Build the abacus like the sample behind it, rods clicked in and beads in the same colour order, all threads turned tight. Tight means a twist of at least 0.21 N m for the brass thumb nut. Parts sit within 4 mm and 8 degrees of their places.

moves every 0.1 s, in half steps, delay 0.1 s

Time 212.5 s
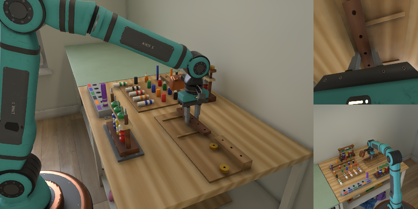C527 R532620451500600500408500461031

R435400478
R416404472
R401414467
R394424465
R391428462
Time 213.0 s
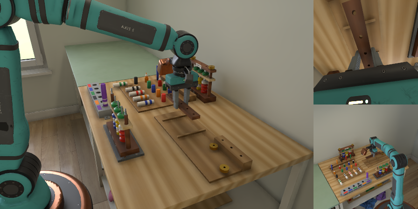C527 R518600446500600500408500461031

R389430463
R389432461
R387434462
R387436462
R385440462
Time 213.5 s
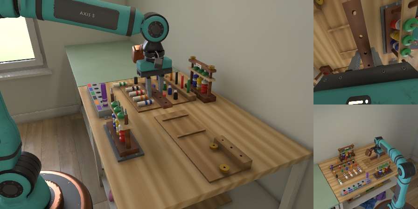C527 R493585438500600500408500461031

R384448460
R389462461
R408490469
R435518478
R464532487
